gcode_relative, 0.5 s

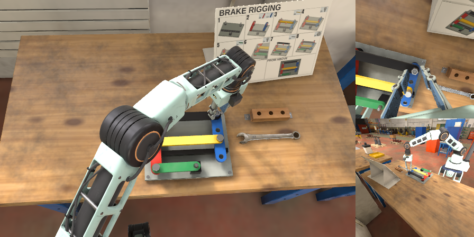R 442 -497 939, 0 0 -100, 35 -94 0, 38. Base. Camera 76 -222 1812, 38 -14 -91, -23 -97 5

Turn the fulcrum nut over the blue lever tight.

G91 G1 X-0.9 Y0.3 Z-2.9 A0.0 B0.0 C9.5 S37.8
